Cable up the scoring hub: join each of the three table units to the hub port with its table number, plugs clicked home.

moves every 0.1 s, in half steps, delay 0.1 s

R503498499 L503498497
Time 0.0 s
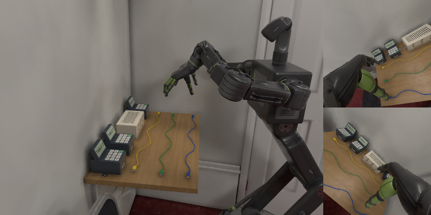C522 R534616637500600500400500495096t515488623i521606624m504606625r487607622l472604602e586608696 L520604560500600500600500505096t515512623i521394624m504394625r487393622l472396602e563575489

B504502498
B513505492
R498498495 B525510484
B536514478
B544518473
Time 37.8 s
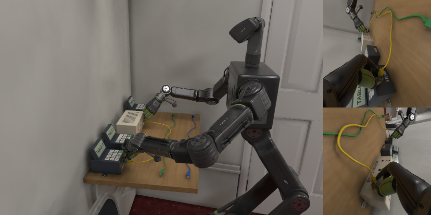C522 R474679655435576506488498401001t521536623i516562625m506544565r490541558l479541553e579647672 L458678537442580517483508402002t520465624i515438626m507457566r490459560l479459554e534622459

R501498498t499503499i500497499m500500501r500499501l500499501 L501500498t500498500i500501500m500500501r500501500l500501500
Rt500499500i500501500m500500502l500499501 Lt500501500i500499500r500501501l500501501
Rt500497500i500503500 Lt500504500i500497500
Rt500495500i500505500 Lt500506500i500495500
Rt497493500i499506500m500500502r500500503l500500503 Lt497507500i499494500m500500502r500500503l500500502
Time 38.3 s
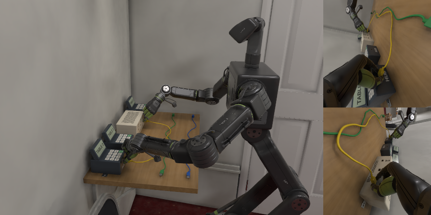C522 R474679655435576506488498401004t520534624i516563625m506544565r491540558l478540553e580647672 L458678537442580517483508402004t520466624i516436626m507456567r490460559l478460554e534622458

Rt496493500i499506500r500500504 Lt497506501m500499504r500500504l500501504
Ri499506500m500498504r500499503 Lt497504501i499495500r500500504
Rt498498501m500498504r500500502l500500502 L502498501m499499503r500500503l501501503
R509500500502502505500t498499501m500500506r500501504l501499504 L510500498496496509500t497502500m499500502
R517502497503504508500t498505499i500495499l501499503 L519502498494494517500i500501500m500500502r500500502l500500502
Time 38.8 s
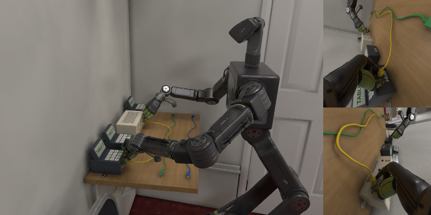C522 R474679655435575506488498401014t517527624i515569625m506542570r491539562l478540556e580647672 L458678537442580517483508402015t518473625i515430625m507455571r490460564l479461558e534622458

R522504495503502508500t499511497i501488498m500502499r499501499l501500499 L527502499493494521500i500503500
R522502495503502508500m500500497 L527502499493494519500t499495500i500506500m500501502
Rt500500501i500500501m500500502r500500501l500500501 L517500501499498513500t500495500i500506500
Rt500495501i500503501 L506500501500500504500t500495500i500506500
R498498499t501502500i501497499m500501501r500500501l500500501 Lt500496500i500506500
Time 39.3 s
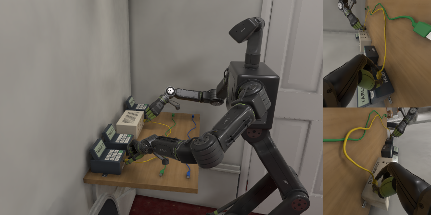C522 R478679655430571510485499401006t515533623i516564625m507543573r490540564l479539558e587649673 L462679536430571510487501401009t515470624i515435626m506457574r490460566l478461560e537620454

Rt501511497i501488497m500500497r500500497l500500497 Lt500496500i501506500
Rt501513496i501487496l501500497 L500498500t500495500i500501500
Rt501511497m500500497r500500497l501501497 Lt500497500
Rt501511497i502489497m500500497r500500497l501501498 Lt500495498i501508497r500500499l501500499
Rm500500497l500500498 Lt501490496i502515495m500500497r500500497l501500497
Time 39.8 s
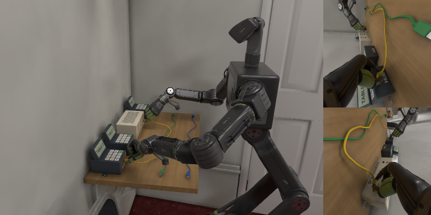C522 R478679655430571510485499401003t515534623i516560624m507543570r490540562l479540556e586649673 L462679537430571510487501401004t515466625i515438626m506457574r490460566l478461560e537620454

Rm500500497r500500497l500500498 Lt501485495i503519494
Rt501512496i502488496m500500497l500500498 Lt502484495i503517495m500500497r500500497l501500497
Li503515495m500500497r500500497l501500497
Rm500500497r500501498l500501498 L502496496m500500497
Lm500500497r500500497l500500498
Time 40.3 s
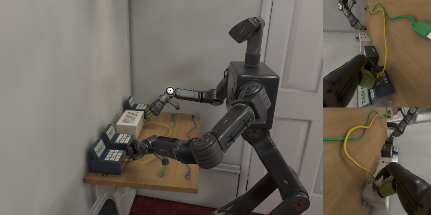C522 R478679655430571510485499401002t515534623i516560624m507543566r490540558l479540553e586649673 L462679537430571510487501401003t515466624i516441626m506456570r491460561l480461555e537620454

R503498499 Li502516494m500500497l500500498
Rm500501499r499501499l500501499 L503498499m500500497r500500497
hold
R500498500502498501500t503523491i504477490m500501500r499501500l500500501 L501496498500502500500t503473489i504526488m500499498r499499499l500499499
R496496505502494501500t505536481i507465480 L495496496500506500500t506460478i508538477e489486504
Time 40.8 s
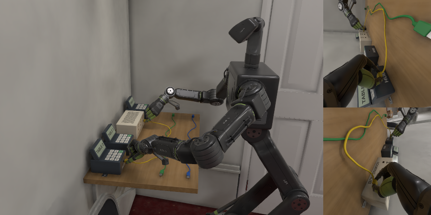C522 R478679655430571509486499401002t515535623i516560624m507544563r490542556l478542551e586649673 L462679537430571510486501401002t515466624i516441626m506456565r491460558l479461553e537620454

R492494507500492500500t506540478i509462477r500501500 L489494495499508502500t507457475i509541473m500499498r499498499e489486506
R486494507500492500500l500500499 L484494497499508502500t507457474i510542472l500499499e490496508
R481494509500492500500i509461476 L479496497500508500500i510543472e493506510
R474496508499492502500t504538478m500501499 L474498499500508500500t505459476m500500499r500499499l500499499e494514513
R472498509501492503500t503537479 L470498497501508503500t504462478i511547470r500499499l500499499e494514513
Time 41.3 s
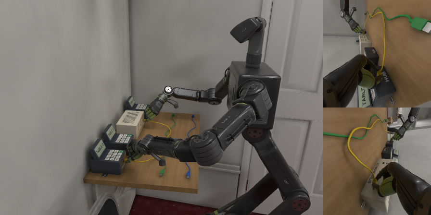C522 R477679656430572503495499400000t518538622i516561624m507545563r490543556l478541551e582648673 L461678536432571516478501403000t518460622i515437626m506455563r490458557l478459551e535619456

R471498511501494503500 L469498497501506503500t502465480i511549469r500499499
R474496512499496502500 L469498495
R474498514501498503500t503536479 L469498495501502503500t501466479i511550471
R472498513501500503500 L469500497
R472498507 L469500501
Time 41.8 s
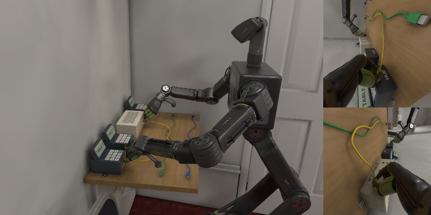C522 R475679657430571500500500400000t522544620i515566625m507545562r490543556l478541551e577647672 L459678535433571520472501404000t523453620i515432626m507455563r490457556l478458551e535622457

R474500499 L472500507
R475500493 L475500515
hold
R475500497 L475500511
R481500498498506504500 L481500509501494503500
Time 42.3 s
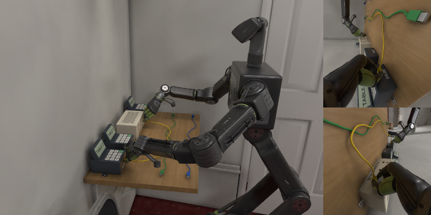C522 R474679657430572500500500400000t524543620i515566625m507545562r490543556l478541551e576647672 L458678535433571520472500404000t524453619i514432626m507455563r490457556l478458551e535622457

R496500494498514504500 L494500508501486503500
R504502491499518502500t497525486i508460480r500501499 L505500509501480503500t498484492i505530490
R509500489497518501500t497522489i507464484 L509500509502480501500t501500500i501500500
R509500489497514501500t497519491i506468487 L510500507504486502500t501499499i500499500e493474497
R508500493t498518492i505473490
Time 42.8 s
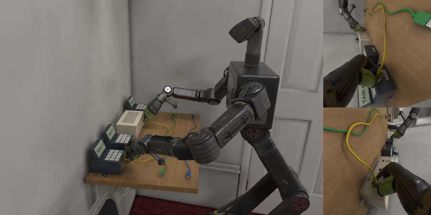C522 R475679656430571508488499401000t521539622i515563625m507545562r490544556l478541551e583648673 L459678536430570511485500401000t524458621i515431627m507455563r490457556l478458551e534615455

Rt498515494i503480493
Rt498511496i502485495
Rt498507498i502489497 Lt501495498
Rt498505498i501491498 Lt492506502i501509498m500501511r500502510l501503509
Rt500504498i501493498 L505496504t492507502
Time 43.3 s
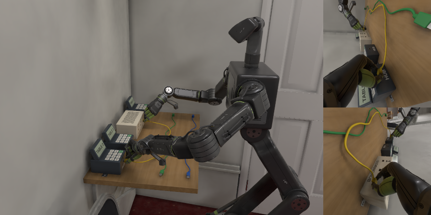C522 R476679656430571509487499401002t519537623i515563625m507545562r490544556l478541551e584648673 L460678536430570511485501401001t522460622i515432626m507456565r490458558l478460553e534615455

L502496505t493509503i501505499
Rt501507498 L504498502500502500500t497509501i500498499
Rt502512496i501490497 L509500500500504500500t499508501i500496500m500500501
Rt503518493i502485495 L514500498500506500500
L516498499500506500500t500503500
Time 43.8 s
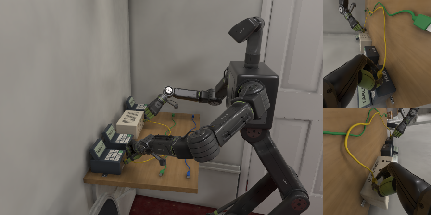C522 R476679656430571509487499401002t519537623i515563625m507545562r490544556l478541551e584648673 L461678536430570513482501402013t515473625i515433625m507456574r490459566l479461560e535615454

Rt504518493 L513500500500504500500t500493500i500504500
Rt504517493 Lt500494500i500505500
Rt504514495i502486496 L501498498t500494500i500505500
Rt503512495i501488496 L500498500t500495500i500505500
Rt502510496i501489497 Lt500496500i500501500
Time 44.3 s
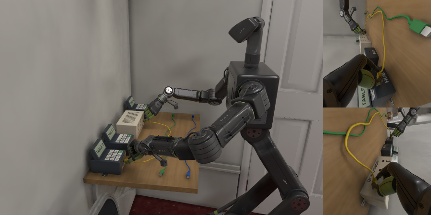C522 R476679656430571509487499401002t520538623i515563625m507545562r490544556l478541551e584648673 L462679536430570514481501402005t515467625i515437626m507456574r490459566l479461560e535616454

Rt502509497i501491498 Lt500499499i500502499
Rt501508497 Lt500494498i501508498m500500499r500500499l500499499
Lt501488496i502514496m500500497r500500497l501500497
Rt501506498i501492498 Lt501485495i502516495l501500497
Rt501505499i501493498 Lt501485495m500500497r500500497l501500497
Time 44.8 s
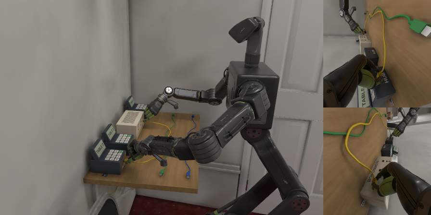C522 R476679656430571509487499401002t519537623i515563626m507545562r490544556l478541551e584648673 L462679537430570514481501402003t515466624i515440625m507456571r490459563l479461557e535616454

Rt500505498 L502496496500502500500t503474489i505525489m500500497r500500497l500500497
Ri501494498 L500494496500504500500t505461478i508537478m500500497
Rt500506498i501493498 L496494494500506500500t506458475i509540474m500500497r500500497l500499498
Rt502509497i501492498 L494496493500508500500t506458475i510541474m500500497l500499498
Rt504516494i502487496m500500501r500499500 L493496492500508500500m500500497r500499497
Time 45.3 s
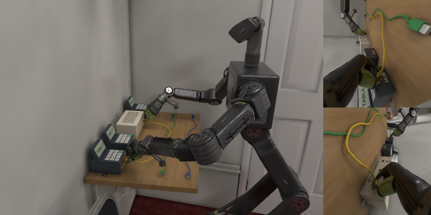C522 R476679656430571509487499401003t519537623i515563625m507545562r490544556l478541551e584648673 L462678536432571517476501403000t516462623i515439625m507456567r490459559l479460553e536618454

Rt504518493i502485495 L487496494499506502500t505461477i510543473m500500497l500499498
Rt504516494i502485496 L485496495499506502500m500500497r500499498
Rt504513495i502486496 L480496495501506503500
Rt503511496i502488497r500501500 L477498494501504503500t504463478i510545472m500499499r500499499l500499499
Rt501508497i501490497 L474496495501504503500
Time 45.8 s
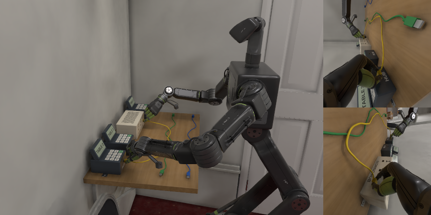C522 R476679656430571509487499401001t520538623i515564626m507545563r490543556l478541551e584648673 L460678535433571522469501405000t518458622i515435626m507456563r490458557l478459551e536621455

Rt500504499i501492498m499500500 L471496496t501467481i511548470r499499499
Rt499502499i501494498 L475498497t500469482i511550469
Rt499501500i501495499m500499501r500499501l501500501 L477496498t501467479i510548473
Rt499501500m500499503r500499502l501499502 L477496503
Rt500506499i500494499r500499502 L482498505498494504500
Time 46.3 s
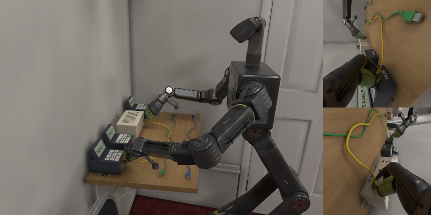C522 R476679655430571509487499401003t518535624i515563626m506545564r490543557l478541551e584649673 L458678535434571524467501406000t521455621i515432626m507455563r489457556l478458551e535622457

Rt501506498m500500501 L497498507498488504500
Rt500504499 L506498507501484503500t499474486i509544479m500500499e498476490
Rt499502499i500496499m500500501r500499501l500500501 L512498508502484501500t498481491i507538485e495472491
Rt499501500m500500502r500499502l501500502 L512498508502488501500t497487494i505530490
Rt498501500i500497499m500500503r500499503l501500502 Lt498490496i504522493
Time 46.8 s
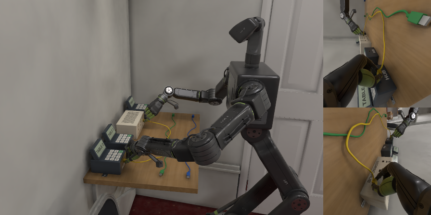C522 R476679655430571508487499401003t518535624i515563626m507544566r490541559l478540554e584649673 L459678536431570516478501403000t520460623i516436626m507455562r489457556l478458551e535617455

Rt498500500m500500504l501499502 L506498501500498500500t498492497i502514496
Rr500500502l500499502 L506498501t498494498i499511497
Ri500498500m500500503r500500502l500500502 Lt499496499i500509498
Rl500500502 Lt499497499i500507498m500500502r500500501l501500501
Ri500499500m500500501l500500501 Lt500498499i501503499m500500501
Rt501500500i500499500m500500499r500500499l500500499 Lt501499500i501500500m500500499r500500499l500500499
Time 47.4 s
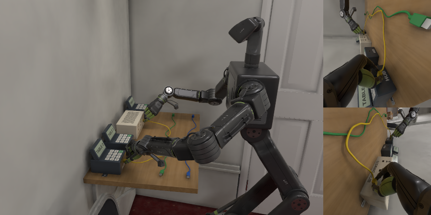C522 R476679655430571509487499401004t516534624i515563626m507544571r490541563l479539557e584649673 L460678536431570516479501402003t518464624i515436626m507455563r490457557l478458551e535616455

Rt500498500i500502499 Lt500501500i500498500m500500499r500500499l500500499
Rt500496500i500503499 Lt500503500i500496500
Li500496500
Rt500497500 Lt500503500i500498500m500500501r500500501l500500501
Ri500500501m500500502r500500502l500500501 Lt499504500i500501499m500501505r500502503l500501503
Rt499498500i500499500l500500502 Lt498504500m499501506r500502506l501503504
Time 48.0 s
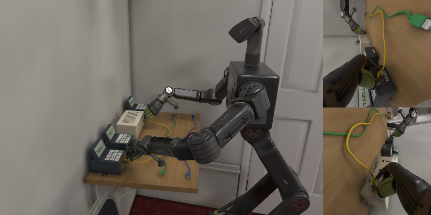C522 R476679656430571509487499401010t516530624i515566625m507544570r490541562l478540556e584649673 L460678536431570516478501402009t518468624i516432626m507455563r490458556l478458551e535616455

R508486497t499495500i500503500 L507488499500498500500t498507501i500498500m499500506r500501504l501501504
R520468496500504500500m499500502r500500502l500500502 L519470498500494500500m500500503r500500503
R526460496502510501500 L523462497500488500500t498504500m500500502r500500502l500500502
R524468496502514501500m500500502l501500501 L520472500500484500500t499502500m500500502r500500502
R519476498500518500500t500499500r500499501 L515482500500482500500m500500502r500500502l500500502
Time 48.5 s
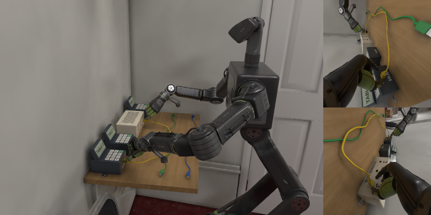C522 R480673655430571512482500402016t515525624i515569625m506544573r490541565l478540559e590647676 L463673536430570511484501401017t515475624i516431626m506456570r490459562l478460556e535610452

R517478497498518499500 L513484501500480500500m500500502r500500502
R523478502500524500500 L515482500500476500500m500500502r500500502l501500502
R532482512500530500500 L520480500500468500500m500500502r500500502
R536488521500534500500 L525482498500462500500m500500502
R535498529500536500500 L529486498499462502500l500501501
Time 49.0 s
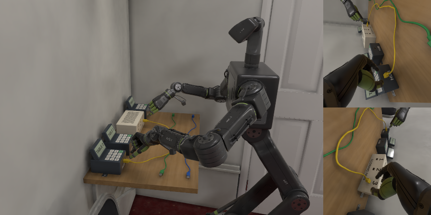C522 R486668657435571527460499408017t515524624i515569625m507544574r490540566l479540559e599646678 L468669535430571495508500400017t515476625i516431626m506456573r490459566l479460559e541621451

R532504535502536501500 L529494498499462502500
R530506536502536501500 L529502500500462500500
R530506536500536500500 L529506498500462500500
R530506536501536498500 L531508499499462502500
R531504534503536499500 L531508499499462502500
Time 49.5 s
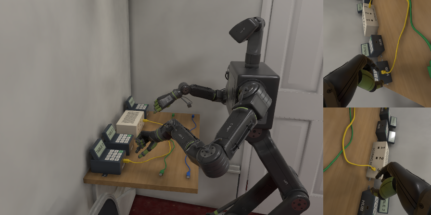C522 R495670668448571547432499427017t515524624i515569625m507544574r490540566l479540559e608651672 L476669534436571470542500409017t515476625i516431626m506456574r490460566l478461560e543632456

R531504534502536501500 L529508498500462500500
R530506536500536500500 L529508498500462500500
R530506536500536500500 L529510498500462500500
R530504536502536501500 L529510500497462501500
R530504536503536499500e502530457 L528510497497462501500
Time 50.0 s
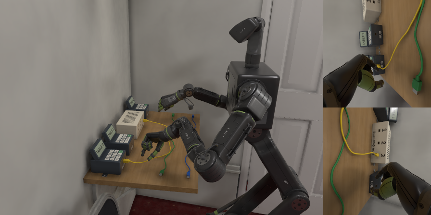C522 R503672677465571561413499450017t515524624i515569625m507544574r490540566l479540559e612657664 L483672533449571452569501428017t515476625i516431626m506456574r490460566l478461560e542641465

R530506536501534498500 L528512497498464499500
R528506535500536500500 L528512497498464499500e494526546
R528508535502536501500 L528510497500462500500e495524548
R528510535503536499500 L528510497500462500500e498524547
R528512535501534498500 L528512497498464499500e507528547
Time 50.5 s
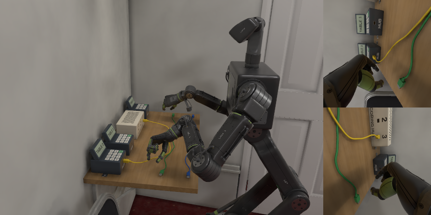C522 R512675689489571570401500485017t515524624i515569625m507544574r490540566l479540559e611665652 L492675532471571436591500459017t515476625i516431626m506456574r490460566l478461560e541651480

R526516534500534500500 L525512498500464500500e546560563
R526518534502530501500 L528512497500468500500e584580572
R525518531502524501500 L535516492498474499500e589568565
R519512520500514500500 L528510491497482501500e560538541
R510504507 L513504495e526514516
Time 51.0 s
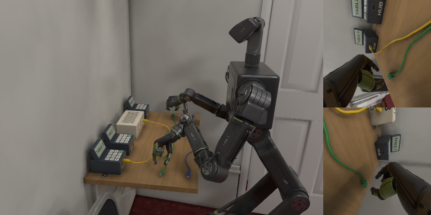C522 R520680698508571570401500512017t515524624i515569625m507544574r490540566l479540559e609668646 L501679531492571430599499488017t515476625i516431626m506456574r490460566l478461560e558666495

hold
hold
hold
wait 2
R499496497
hold
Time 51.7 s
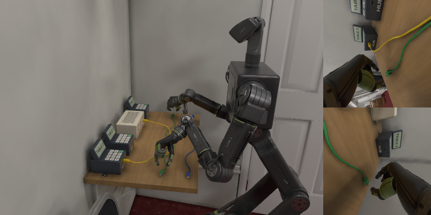C522 R521680699509571569401500513017t515524624i515569625m507544574r490540566l479540559e609668646 L501680531492570429599500489017t515476625i516431626m506456574r490460566l478461560e559666496

hold
R502500496 L501502498501502498500
R502514496503498499500 L501516498501514498500e521508488
R501532498 L503530499500524500500e540512475
R503534499500498500500 L505534498502524501500e538508469
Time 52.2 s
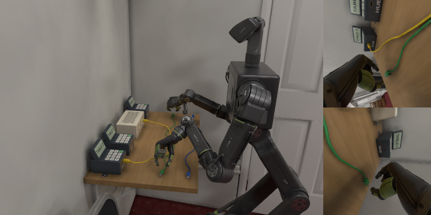C522 R520682699509571570401500512017t515524624i515569625m507544574r490540566l479540559e610668646 L501681531490571430599499485017t515476625i516431626m506456574r490460566l478461560e560667495

R502526496t500504500i500495500 L503530497502520501500t500494500i500507500
R502518496500498500500 L501522498
R499512497t500504500i500495500 L501516498500504500500t500494500i500507500
Rt500504500i500495500 Lt500495500i500507500
Ri500495500 Lt500495500i501507500
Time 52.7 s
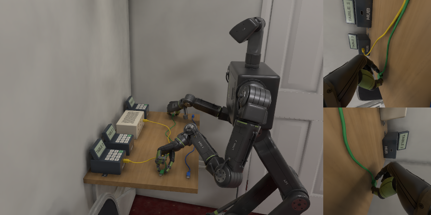C522 R520689699508571570401501511010t515529624i515564626m507544574r490540566l479540559e612668644 L501689531480571432596499471007t515470625i516438626m506456574r490460566l478461560e566668489

Rt500503500i501494500 Lt500495500
Rt500504500i501494500 Lt500494498i501508497
Rt500501500i500499500 Lt501489496i502513495m500500497r500500497l501499498
Rt500505499i501494498m500500499 Lt502484494i503517493
Rt501511496i502488495m500500497r500500497l500500498 Lt502483494m500500497r500500497l501499497
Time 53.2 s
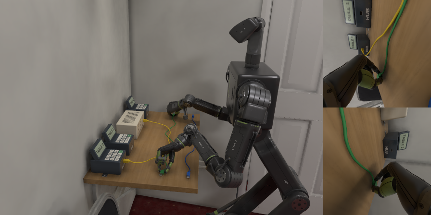C522 R520689698508571570401500511006t515531625i516559626m507544574r490540566l479540559e612668644 L501689531480571432596499471004t515468625i516442626m506456573r490460565l479461559e566668489

Rt501516495i502484494 Li502516494m500500497r500500497
Rm500500497r500500497l501500497 Lm500500497l500500498
Ri503485495m500500497r500500497 L499500497m500500497r500500497l500500498
Rm500500497r500500497l500500498
Rm500500497r500500497l500500498 Lm500500497r500499497l500499498
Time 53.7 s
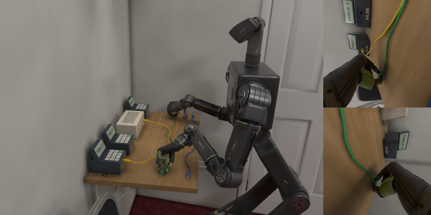C522 R520689699508571570401501511004t515532624i516558626m507544570r491540562l479540556e612668644 L501689531480571432596499471003t515467624i516442626m507456568r490460560l479460555e566668489

hold
Rt502515495m500500497r500501497l500501498 Li503517494m500500497r500499497l500499498
R501488498500496500500 L501486498500502500500
R503472499500490500500m500500497l500501498 L501464498500506500500
R503462499500482500500m500500497r499501499l500501498 L500442513500514500500m500499498r500499499l500499499
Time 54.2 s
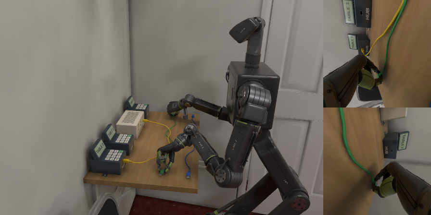C522 R520687698506571570400500509003t515532624i517558626m507544565r491541558l479541553e613667646 L501687531479571433595499470003t515467624i516442626m507456564r490458557l478459552e566668488

R501464498500470500500 L497432540500526500500
R501474498500472500500 L497446545500526500500
R501488498500486500500t503515496m500501499r500501499 L498472523
hold
R499496497
